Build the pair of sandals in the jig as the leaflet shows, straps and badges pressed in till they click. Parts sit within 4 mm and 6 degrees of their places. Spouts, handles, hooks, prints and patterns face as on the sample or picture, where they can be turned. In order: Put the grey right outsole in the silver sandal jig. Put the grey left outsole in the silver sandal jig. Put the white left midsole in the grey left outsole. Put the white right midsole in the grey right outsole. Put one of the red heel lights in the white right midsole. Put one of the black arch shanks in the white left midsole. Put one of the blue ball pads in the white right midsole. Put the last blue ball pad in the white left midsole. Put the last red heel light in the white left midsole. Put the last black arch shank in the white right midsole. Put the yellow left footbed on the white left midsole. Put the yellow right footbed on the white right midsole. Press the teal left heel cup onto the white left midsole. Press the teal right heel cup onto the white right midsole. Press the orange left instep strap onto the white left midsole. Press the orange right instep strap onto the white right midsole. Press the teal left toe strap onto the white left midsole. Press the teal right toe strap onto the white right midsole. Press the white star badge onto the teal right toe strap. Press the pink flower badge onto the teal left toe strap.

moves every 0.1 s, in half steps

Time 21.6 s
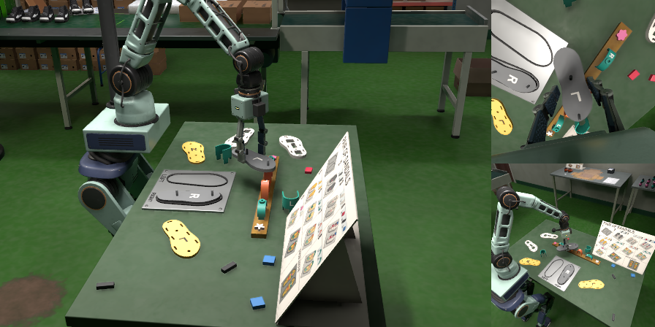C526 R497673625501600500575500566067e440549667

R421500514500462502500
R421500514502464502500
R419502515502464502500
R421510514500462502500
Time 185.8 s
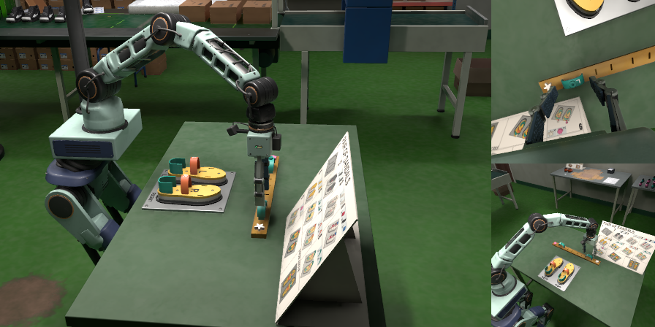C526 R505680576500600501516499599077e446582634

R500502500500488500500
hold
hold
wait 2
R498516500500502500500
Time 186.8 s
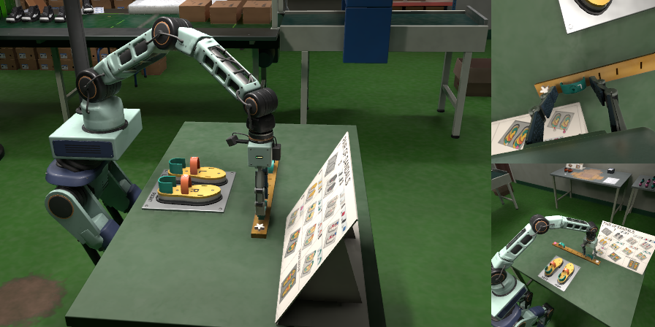C526 R505688576500600501513499599077e447585633

R500514500
R500506500
hold
hold
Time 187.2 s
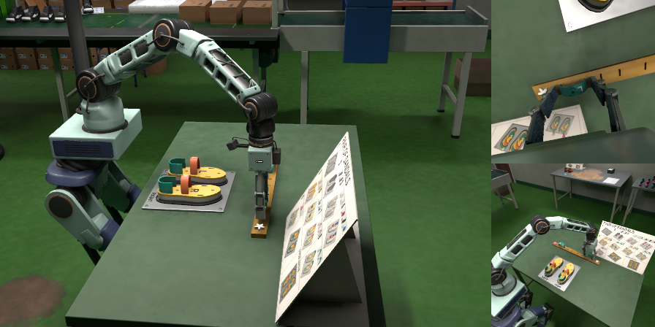C526 R505690576500600501513499599077e448585633

R500498500500500500472
hold
hold
hold
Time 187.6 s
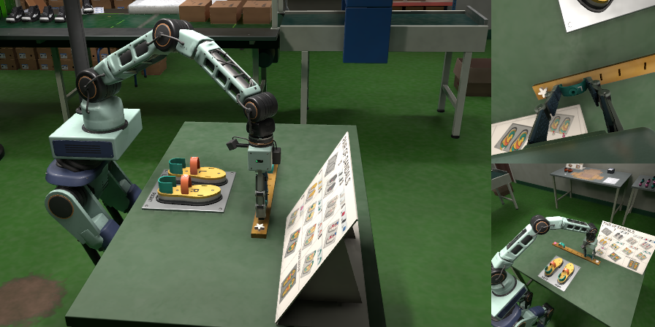C526 R505690576500600501513499599060e448585633

hold
hold
hold
hold
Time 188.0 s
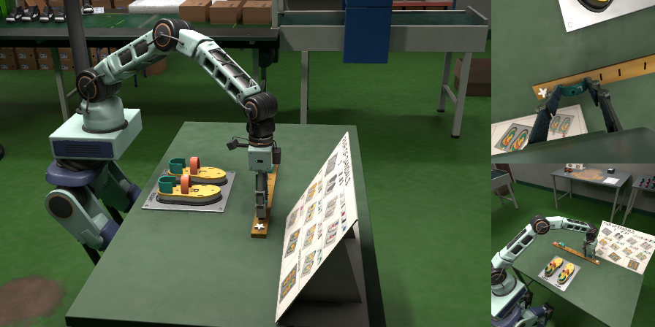C526 R505690576500600501513499599059e448585633

R500490500
R500478500
R497460504
R490448513
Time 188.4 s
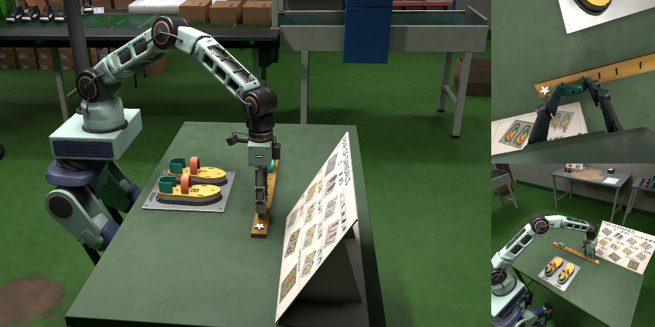C526 R505685576500600501513499599059e447583634

R476448533
R461462556
R451480571
R444492578
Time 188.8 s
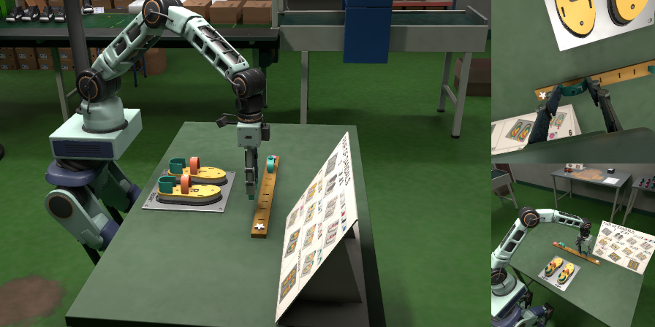C526 R497677587500600500513500599059e440569642

R442500580e463444557
R442500582
R442500582
R442502580
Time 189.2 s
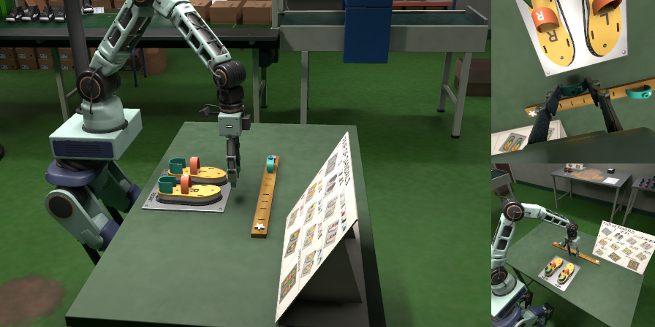C526 R485677605500600500513500599059e430557654

R440506582
R442508580
R445510576
R451514569
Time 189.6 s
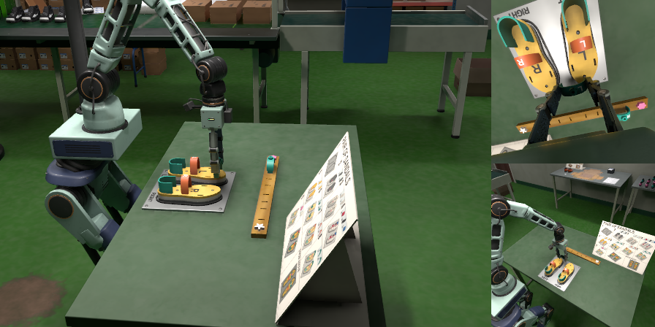C526 R472678623500600500513500599059e419549662

R463512553
R478506533
R490504515
hold
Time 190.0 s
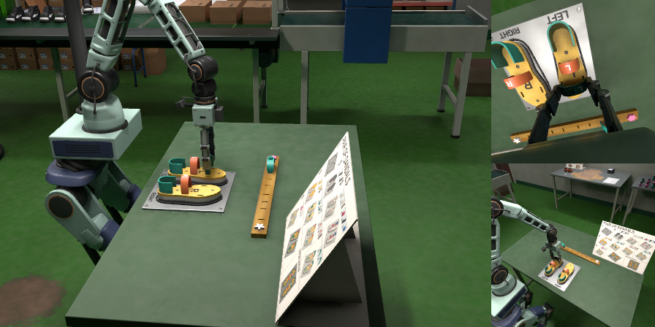C526 R466680631500600500513500599059e415547665

hold
hold
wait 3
R500502500
R500504500
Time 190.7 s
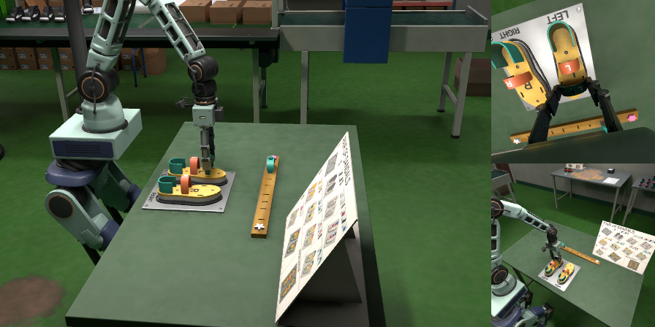C526 R466680631500600500513500599059e415547665

R500506500
R500508500
R500514500
R500520500
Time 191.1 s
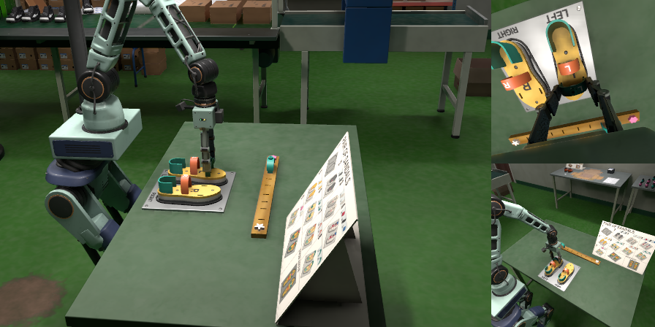C526 R466682631499600500513500599059e417548665

R500520500
R500516500
R500510500
R500506500
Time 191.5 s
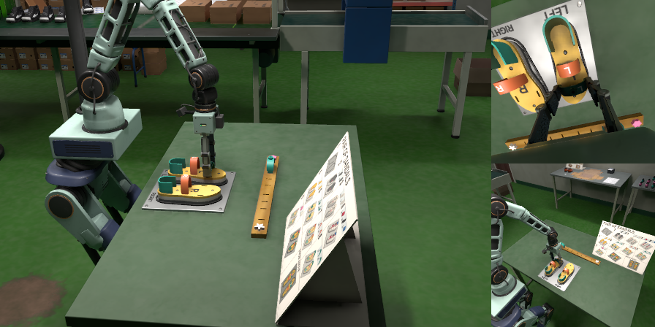C526 R466686631499600500513500599059e419549664

hold
hold
R500512500
R500522500
R500530500
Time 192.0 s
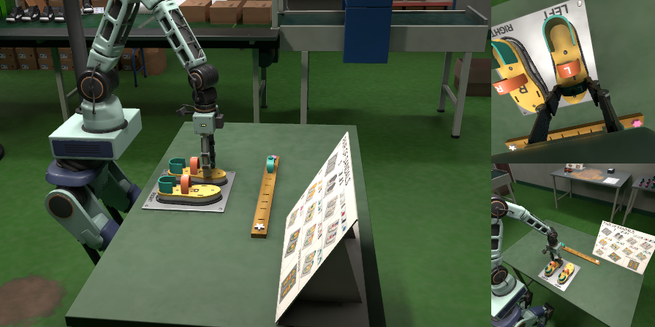C526 R466686631500600500513500599059e420549664

R500532500
R500534500
hold
hold
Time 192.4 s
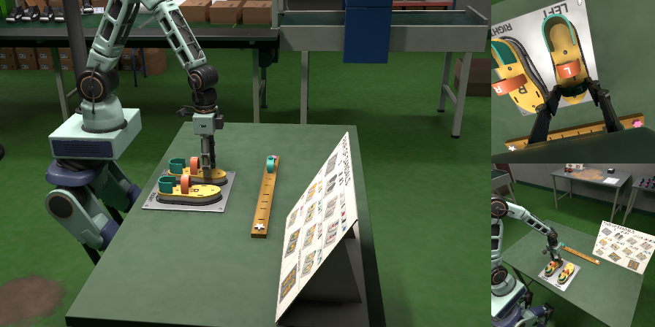C526 R466686631500600500513500599059e420549663

R500512500
R500498500
R500494500
R500494500
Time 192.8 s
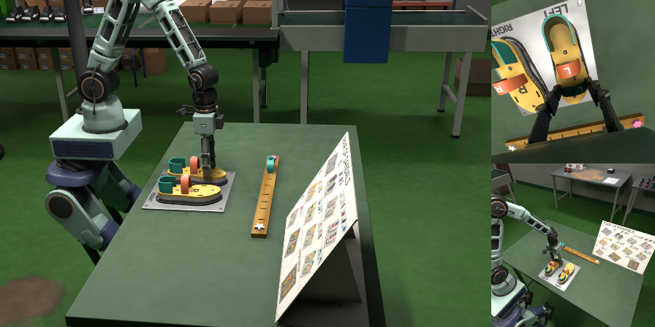C526 R466686631500600500513500599059e419549664

hold
hold
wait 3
R500502500
R500504500500500502510
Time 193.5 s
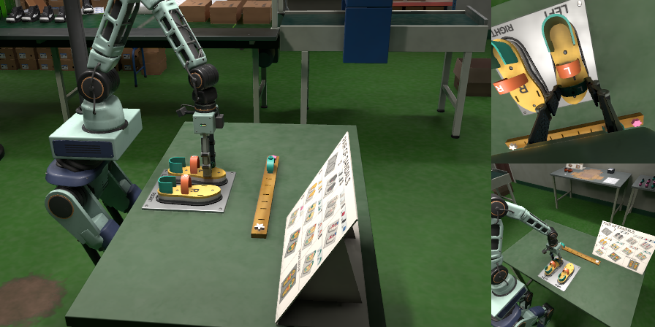C526 R466686631500600500513500599059e419549664

hold
hold
hold
hold
hold
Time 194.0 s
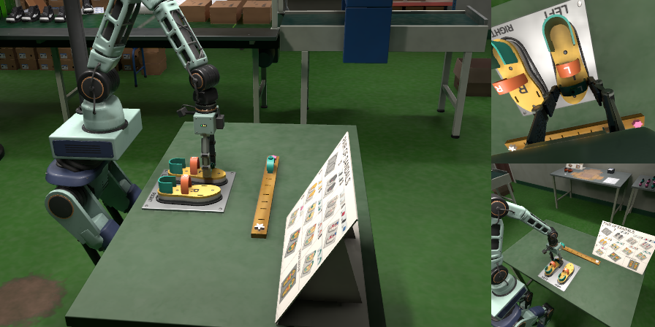C526 R466686631499600500513500599069e420549664

R500492500
R500478500
R500458500
R502448502
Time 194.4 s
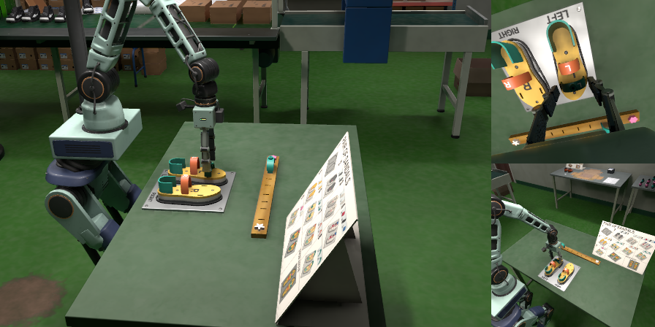C526 R466680631499600500513500599069e416547665

R513452504
R527466509500500500508
R554484515
R580496524
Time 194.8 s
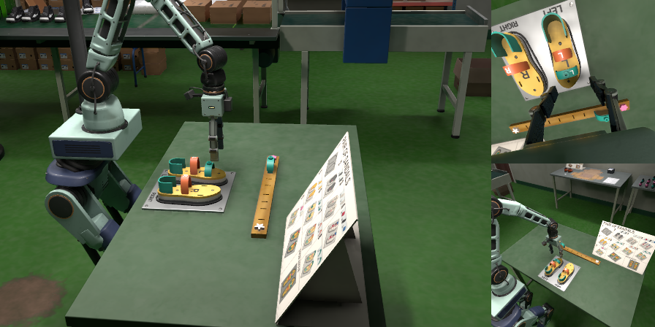C526 R475673633499600500513500599077e415547666

R592502528
R597502530
R597506530
R599514529
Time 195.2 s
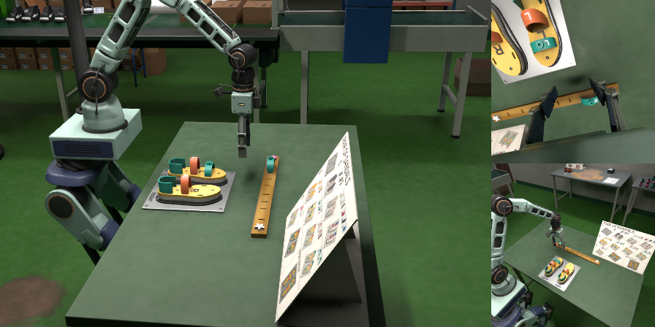C526 R497674640498600500513500599077e428554668

R595524530
R586528527e560548514
R563524518
R540516511
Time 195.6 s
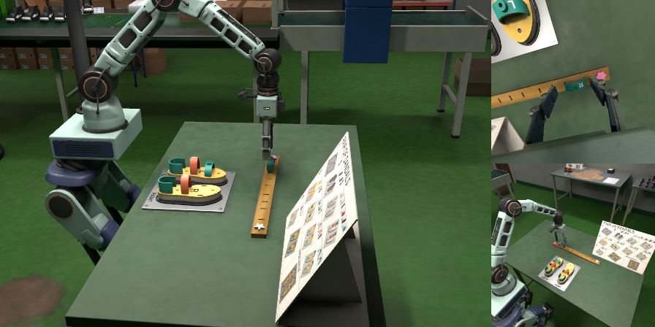C526 R513680645498600500513500599077e442564670

R519506504
hold
hold
hold
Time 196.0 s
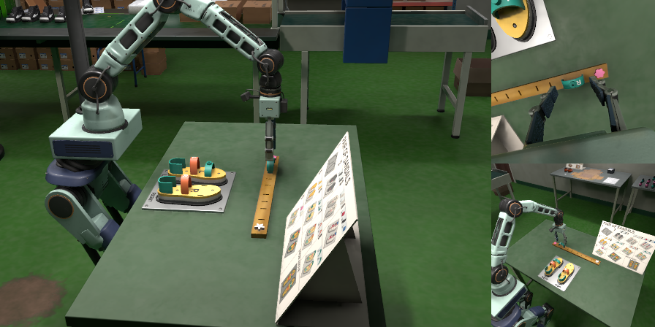C526 R514680645499600500513500599077e443566670

hold
R500516500
R502532500500500498500
R502540498
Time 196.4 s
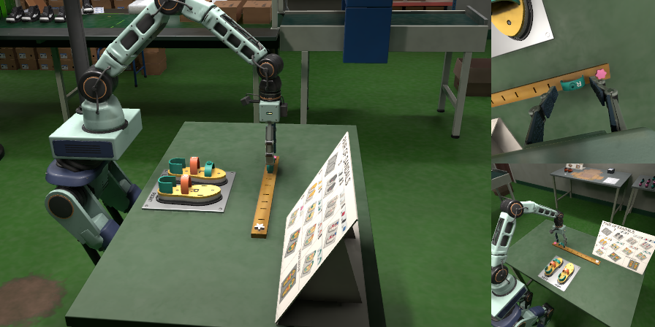C526 R515685645500600500513500599077e444567670

R500538498
R498528500
R500516500
hold
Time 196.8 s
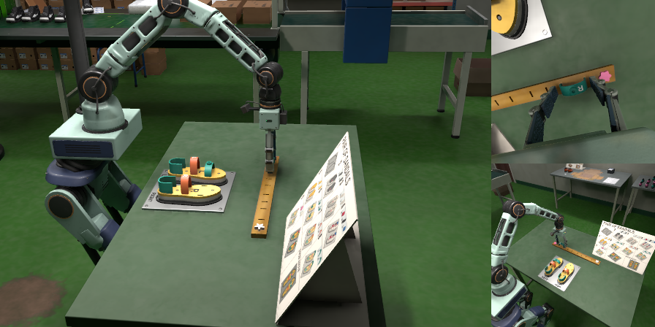C526 R514690645500600500513500599077e447569670

hold
R500500502500500500472
hold
hold
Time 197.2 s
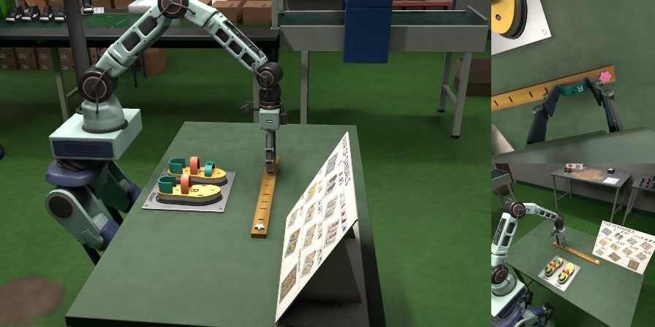C526 R515690645500600500513500599062e447569670

hold
hold
hold
hold
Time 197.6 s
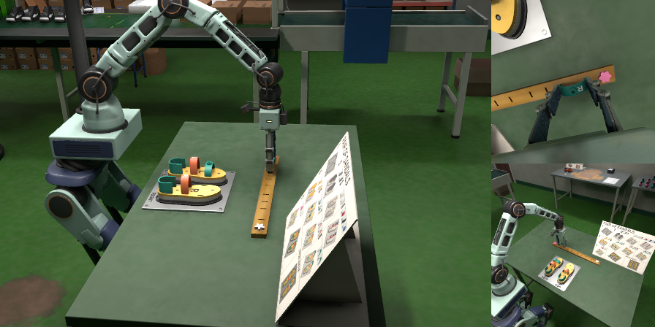C526 R515690645500600500513500599059e447569670

hold
R500490500
R500478498
R495460495
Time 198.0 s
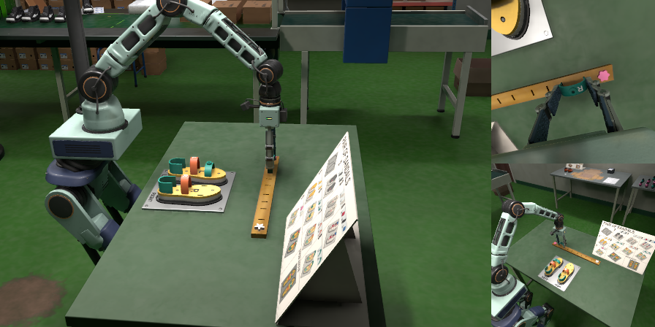C526 R514687645500600500513500599059e446568670

R487448490
R468450474
R450464458
R434482446
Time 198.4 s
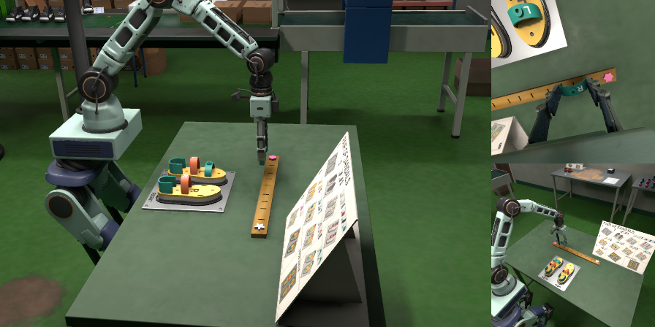C526 R506677638500600500513500599059e438561668

R425492437
R423498433
R423500435
R423502435
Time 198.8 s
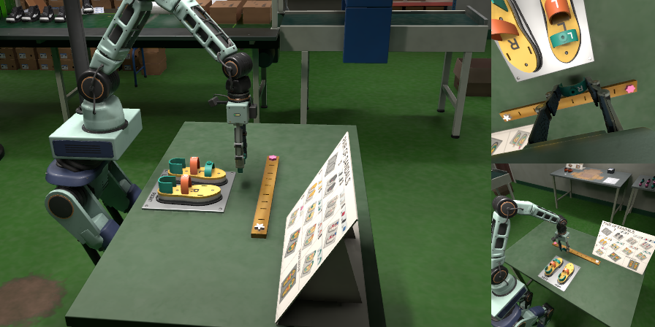C526 R489677624500600501513499599059e430555662

R423502433
R423504433
R423506435
R428512441
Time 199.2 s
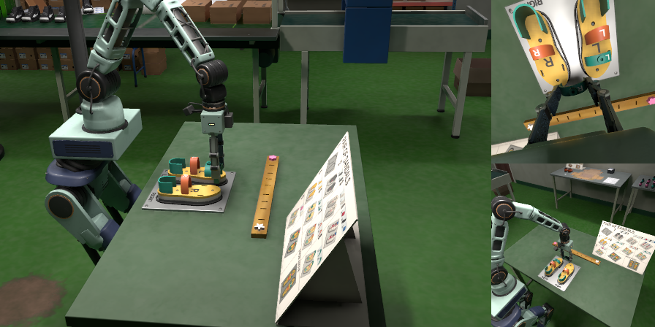C526 R472678610500600501513499599059e423552656

R434514446
R452512460
R470506474
R486504488
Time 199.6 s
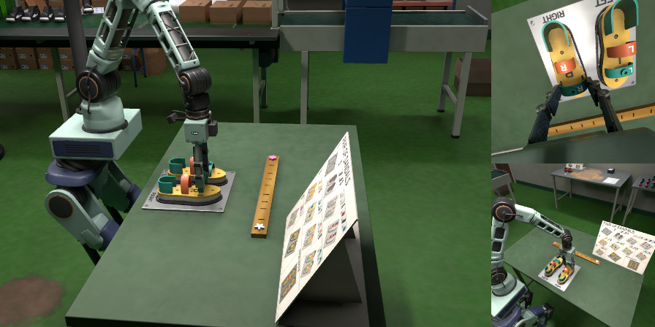C526 R463680602500600501513499599059e420551652

hold
hold
hold
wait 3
R500502500
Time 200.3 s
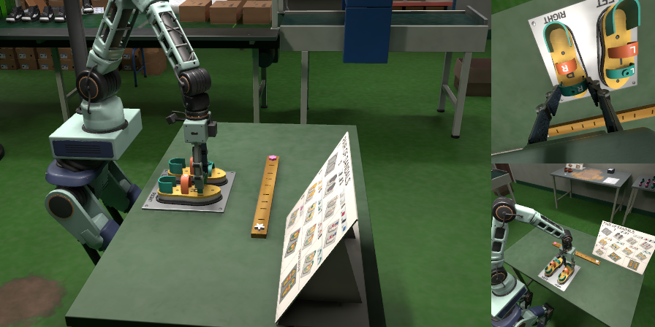C526 R463680602500600500513500599059e420551652

R502504500
R502506500
R500508500
R500514500
